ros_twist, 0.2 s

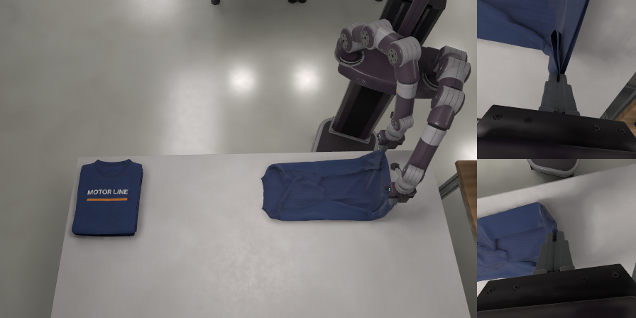R 368 73 195, 0 -1 -100, -35 94 -1, 4. L 595 155 198, 10 4 -99, -35 94 0, 3. Base. Camera 1309 -241 1732, -40 -15 -90, -33 94 -1

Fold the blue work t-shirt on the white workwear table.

right_twist: {linear: {x: 0.001, y: -0.004, z: 0.000}, angular: {x: 0.00, y: 0.00, z: 0.00}}
right_gripper: {position: 0.000}
left_twist: {linear: {x: 0.001, y: -0.004, z: 0.000}, angular: {x: 0.00, y: 0.00, z: 0.00}}
left_gripper: {position: 0.000}
cmd_vel: {linear: {x: 0.047, y: -0.128}, angular: {z: 0.00}}
